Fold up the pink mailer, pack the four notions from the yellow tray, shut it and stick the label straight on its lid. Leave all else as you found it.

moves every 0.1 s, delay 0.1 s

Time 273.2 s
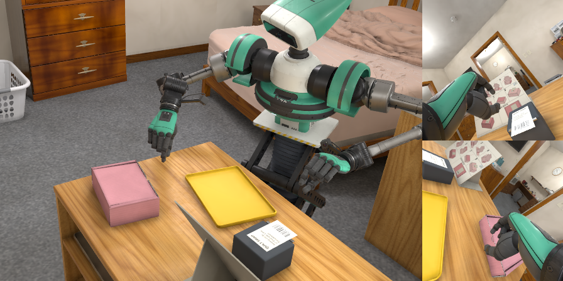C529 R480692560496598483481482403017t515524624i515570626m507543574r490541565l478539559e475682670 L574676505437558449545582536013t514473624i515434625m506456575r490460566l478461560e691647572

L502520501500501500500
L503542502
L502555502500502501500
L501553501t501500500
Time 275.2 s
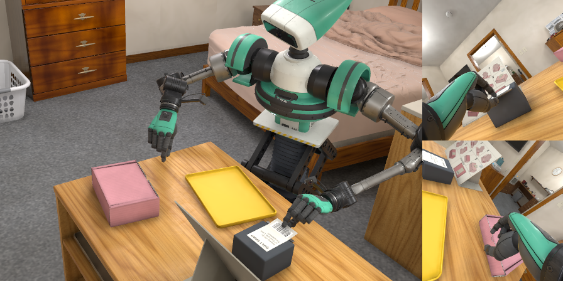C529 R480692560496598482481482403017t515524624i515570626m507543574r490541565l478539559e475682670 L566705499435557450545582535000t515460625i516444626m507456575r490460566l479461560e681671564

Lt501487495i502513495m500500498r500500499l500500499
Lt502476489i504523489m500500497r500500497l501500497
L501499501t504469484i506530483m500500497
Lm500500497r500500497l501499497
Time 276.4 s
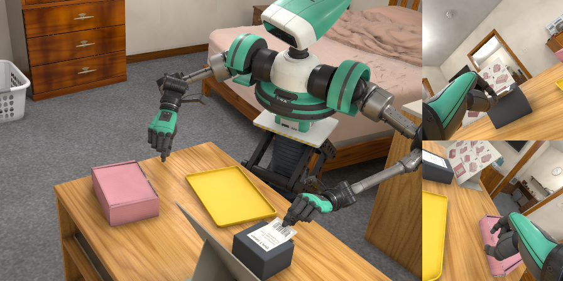C529 R480692560496598482481482403017t515524624i515570626m507543574r490541565l478539559e475682670 L566705499435557450545582535000t515456624i516446625m507456565r490459558l478459553e681671564

R497499500 L502497502
R480498498502499500500 L504479503m500499499r499499499l500499499
R462496497504498500500 L506458505
R451494496505497499500 L505445506
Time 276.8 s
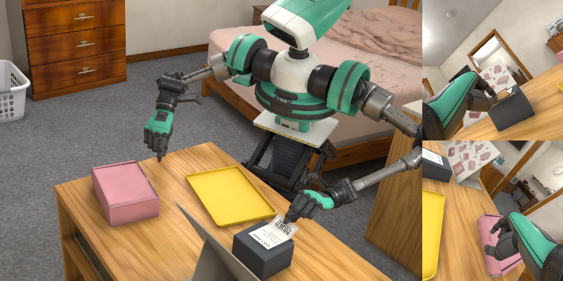C529 R475692560496599484482484403017t515524624i515570626m507543574r490541565l478539559e475681669 L567700499435557450545582535000t515455623i516447625m507455563r490458557l478458551e682669564

R449495495505496499500 L501446505
R449496494504496499500 L490459507500501500500
R450496495504497500500 L477474511500501501500
R450496495504497500500 L463488516501501502500
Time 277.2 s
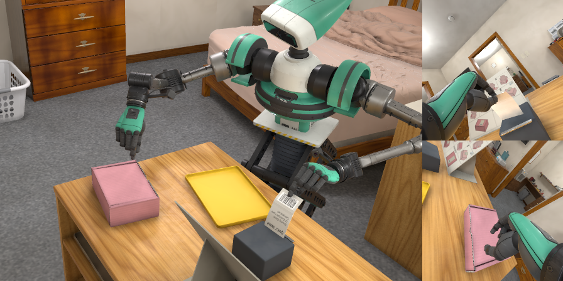C529 R454690558499600491487491401017t515524624i515570626m507543574r490541565l478539559e474676663 L565681502435557450545582535000t515455623i516447625m507455563r490458556l478458551e685659566

R450496495505497500500 L454497519501501503500e474527480
R452496495505498500500 L453501519500502503500
R456496495504498500500 L456501518500502503500t505474486r500499499
R469496497503498501500 L457502518
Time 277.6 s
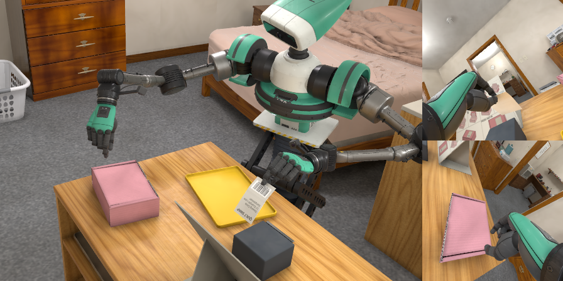C529 R434689557501600498491498400017t515524624i515570626m507543574r490541565l478539559e475668651 L547679510431555452543584534000t515455623i516447625m507455563r490458556l478458551e676669559

R486498499 L454501519501501503500
L450501521500501503500e456524486
L449501521500502503500e454522489
L449501521500502503500e453520492
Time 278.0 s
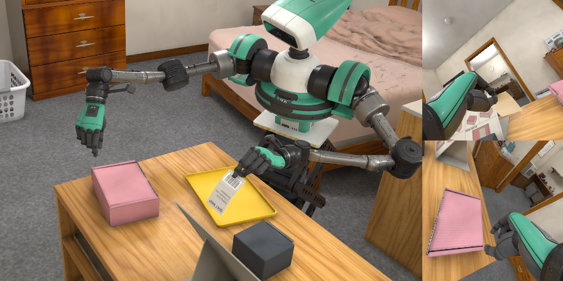C529 R428688556500600500493500400017t515524624i515570626m507543574r490541565l478539559e478660644 L528679518428552454540585534000t515455623i516447625m507455563r490457556l478458551e660679553

L450502520501501503500e452520496
L451502520501501504500e451518499
L451501521501501504500e451516502
L450502521500502503500e450514505
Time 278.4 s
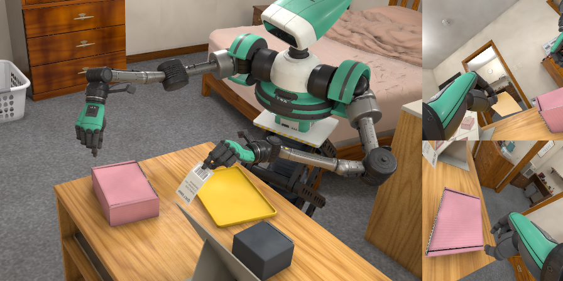C529 R428688556500600500493500400017t515524624i515570626m507543574r490541565l478539559e478660644 L507680527425550456537586535000t515455623i516447625m507455563r490457556l478458551e640687552

L450501521500502503500e450511508
L450501520500501503500e451508511
L450501520501501503500e451506514
L450502520501502503500e451504517
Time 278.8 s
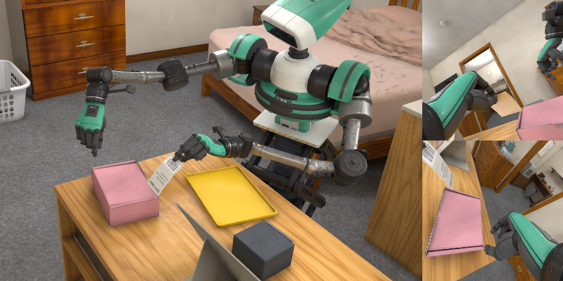C529 R428688556500600500492500400017t515524624i515570626m507543574r490541565l478539559e478660644 L486680536422547458534587534000t515455623i516447625m507455563r490457556l478458551e619692555

L450501520500502504500e452502520
L450501520500501504500e452498523
L451502520500501504500e452494525
L462510514500501504500e463496523
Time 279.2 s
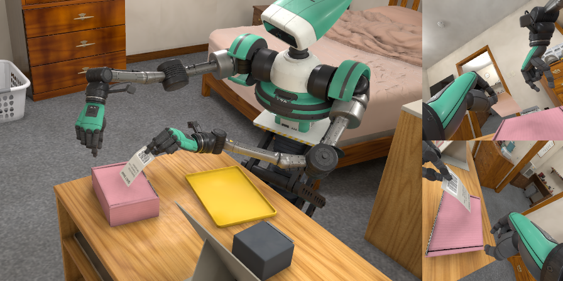C529 R428688556500600500492500400017t515524624i515570626m507543574r490541565l478539559e478660644 L466681545419543460531589534000t515455623i516447625m507455563r490457556l478458551e599692564

L478522505498500505500e479498515
L493524499498500505500e491499506
L499512497t506474487
hold
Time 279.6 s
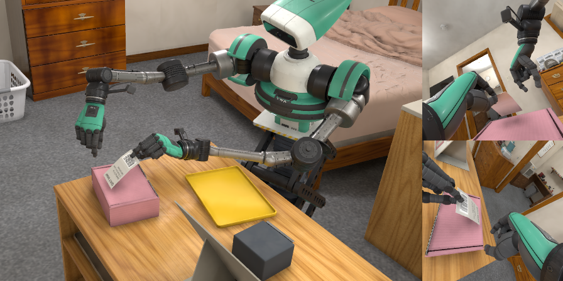C529 R428688556500600500492500400017t515524624i515570626m507543574r490541565l478539559e478660644 L457688548416538460526591532000t515455623i516447625m507455563r490457556l478458551e589691571

hold
hold
hold
hold
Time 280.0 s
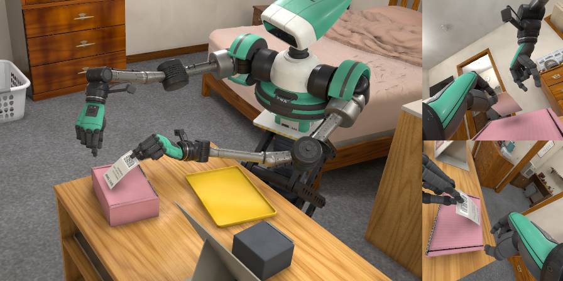C529 R428688557500600500492500400017t515524624i515570626m507543574r490541565l478539559e478660644 L457688548416537460525591532000t515455623i516447625m507455563r490457556l478458551e589690571

hold
L501499501
L502498502
R500499500 L503497502
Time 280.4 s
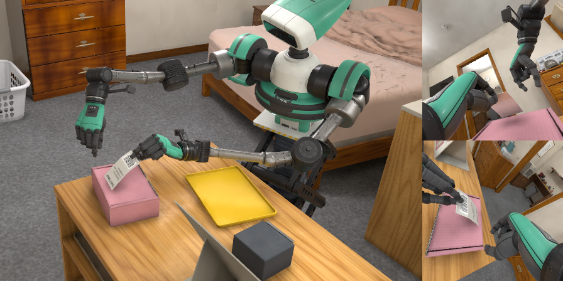C529 R428688556500600500492500400017t515524624i515570626m507543574r490541565l478539559e478660644 L457688548416538460526591532000t515455623i516447625m507455563r490457556l478458551e589691571

R501498500 L503497502
hold
hold
hold
L500506501499502497500
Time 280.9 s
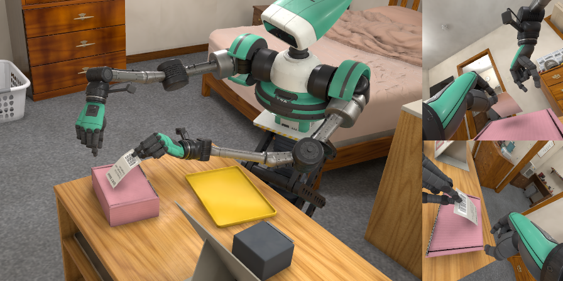C529 R428688556500600500492500400017t515524624i515570626m507543574r490541565l478539559e478660644 L458687549416538460525591532000t515455623i516447625m507455563r490457556l478458551e590691570

R502501498 L500512502498503493500
R515505485 L502515502500502492500
R528510470 L503514502503501492500
R537518464 L503514502505501492500
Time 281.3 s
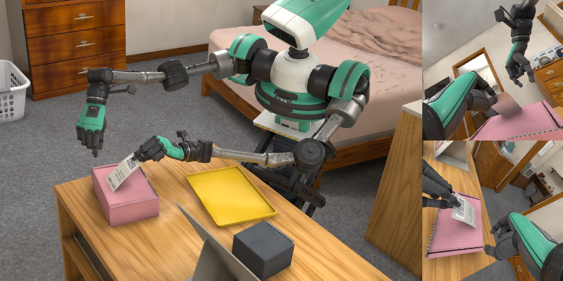C529 R430689554500600500492500400017t515524624i515570626m507543574r490541565l478539559e478660643 L458691549418543462533589530000t515455623i516447625m507455563r490457556l478458551e591691569

R536524469 L503513502505500491500
R527529479 L503513502504500492500
R515529488 L502511502503500493500
R506524495 L501507501
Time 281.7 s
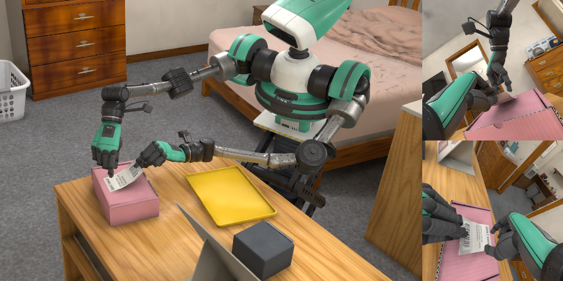C529 R443698542500600501492501400017t515524624i515570626m507543574r490541565l478539559e483665637 L460697550424554465543583535000t515455623i516447625m507455563r490457556l478458551e592691568

R502516498 L501502501
R500511500
R500514501t501500500
hold
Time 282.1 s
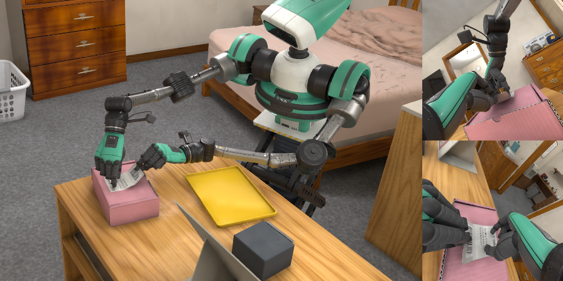C529 R445703540500600500492500400017t514524624i515569626m507543574r490541565l478539559e484668637 L460699550426557465546581536000t515455623i516447625m507455563r490457556l478458551e593691568

R499514501
Rt502500501
R499514501
Rt503500501 Lt505480491i504522489
